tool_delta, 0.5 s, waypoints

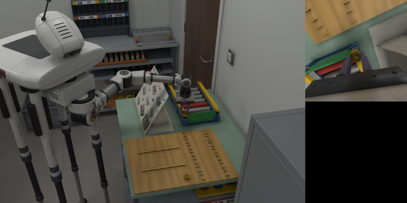R 181 1063 1531, 0 100 0, -100 0 -1, 27. Base. Camera 1169, -1 54 84, 100 2 0

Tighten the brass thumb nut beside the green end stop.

R499499500500500498514 B500500500
